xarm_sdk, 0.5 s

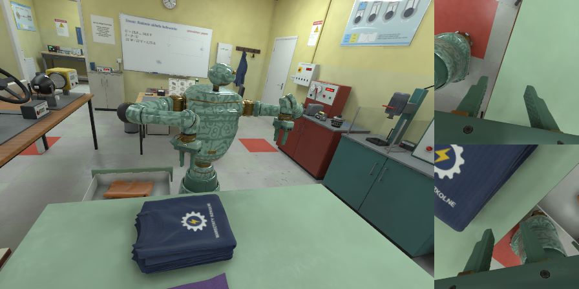R 464 -243 995, 9 0 -100, -65 -76 -6, 38. L 426 276 1080, 9 0 -100, 100 0 9, 54. Base. Camera 1202 -434 1459, -83 37 -41, 35 93 13
right.set_servo_cartesian([464.2, -242.6, 994.7, -176.6, -3.7, -40.7])
right.set_gripper_position(297)
left.set_servo_cartesian([426.2, 276.4, 1080.3, 175.1, 0.0, 90.2])
left.set_gripper_position(416)
base.move(0.0, 0.0, 0.0)

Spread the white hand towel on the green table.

left.set_servo_cartesian([426.5, 276.5, 1080.1, 175.1, 0.0, 90.2])
base.move(60.7, -6.1, 0.8)
